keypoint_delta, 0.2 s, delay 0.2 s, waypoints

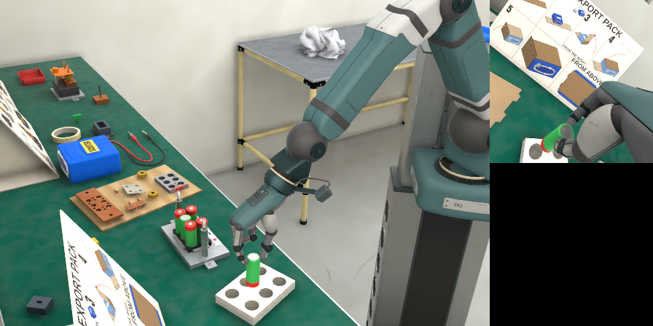R 21 632 796, 3 100 -8, -94 0 -35, 11, tips 15 28 124, 15 64 125, 7 45 63. Base. Camera 776, 0 48 88, 100 -1 0

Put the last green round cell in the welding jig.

R471450560488500494508500506t501515496i502486496m500500500 B500500500
